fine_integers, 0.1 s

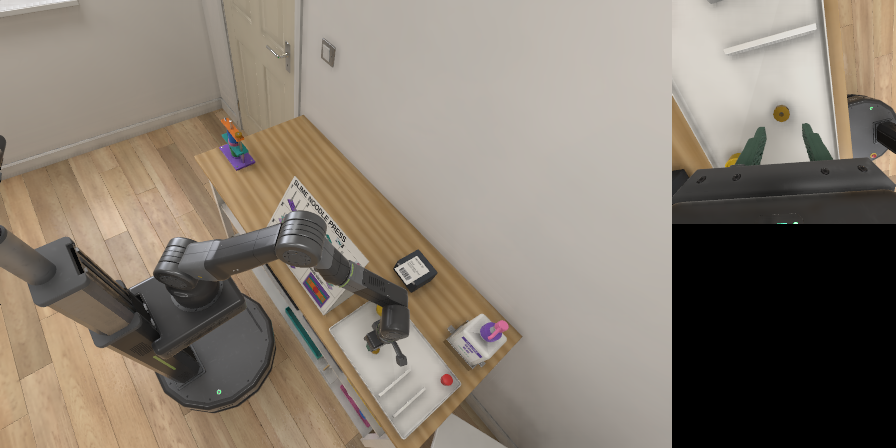R 440 -499 848, 0 0 -100, -98 19 0, 50. Base. Camera 73 -548 1928, 42 38 -83, 78 -61 11
43957,-49933,84800,-19956,24246,40,5027,0,0,0

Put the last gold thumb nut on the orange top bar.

44241,-50934,82392,-20288,24022,-72,5027,19,23,-2
